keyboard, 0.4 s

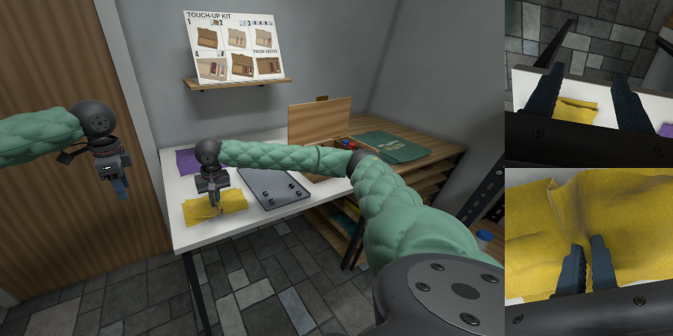R -133 506 557, 0 100 0, -92 0 -40, 8. L -369 370 461, 0 100 0, -40 0 92, 50. Base. Head -35 32. Camera 522, 0 54 84, 100 0 0

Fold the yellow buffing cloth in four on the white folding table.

R> r42 x4
